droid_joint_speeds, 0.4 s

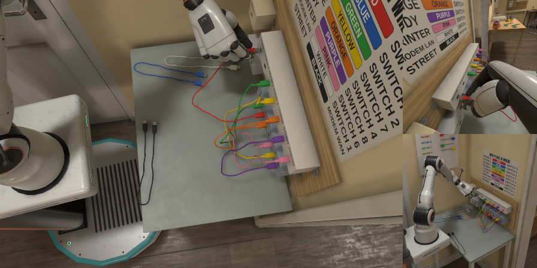R joints -34 32 98 143 -77 20, 692 173 244, 65 -4 -76, -10 -99 -3, 1, tips 23 50 177, 23 82 178, 10 63 92, -14 60 81, -31 58 74. Torso joints 556. Camera 451 -270 920, 7 32 -95, 97 -24 -1

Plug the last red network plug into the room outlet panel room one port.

[0.03, 0.04, -0.06, 0.00, 0.01, -0.05, 1.00, -0.002, 0.003, -0.002, 0.000, 0.000, 0.000, 0.000, 0.000, 0.000, 0.002, 0.000, 0.003, 0.000, 0.000, 0.000, 0.000]
